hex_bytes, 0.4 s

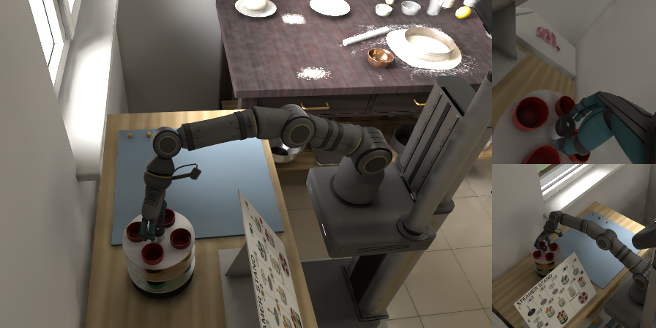R -149 895 632, 0 100 0, -32 0 -95, 42, tips 12 12 105, 18 66 106, 3 67 105. Base. Camera 1095, 5 72 69, 100 -8 0

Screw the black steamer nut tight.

80B7FA7F8800800800C9D8028A480080074A80080275E801800800800
